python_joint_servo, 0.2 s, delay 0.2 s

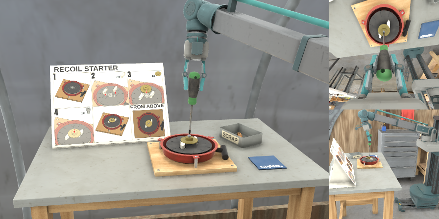R joints -27 102 265 265 12 -112 -140, 854 463 1105, -25 9 -96, -17 -98 -5, 32. Torso joints 624. Camera -147 705 1341, 95 -14 -29, -15 -99 1
arm.servo_j([-0.475, 1.785, 0.265, 0.265, 0.213, -1.960, -2.438])
arm.gripper.move(0.032)
torso.move(0.624)

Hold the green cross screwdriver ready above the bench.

arm.servo_j([-0.475, 1.778, 0.265, 0.264, 0.214, -1.953, -2.430])
arm.gripper.move(0.000)
